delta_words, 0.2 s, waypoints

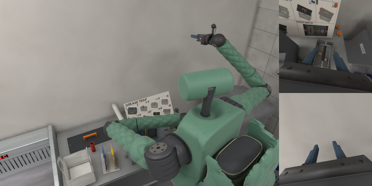R 372 536 1477, -50 12 86, 86 22 47, 47. L 233 1151 1239, -10 77 64, 99 -1 17, 56. Base. Camera 1304, -3 56 83, 100 6 0

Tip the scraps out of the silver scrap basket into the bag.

R right 0 tipaway 0 L right 1 down 6 near 2 tipaway 0 B500500500
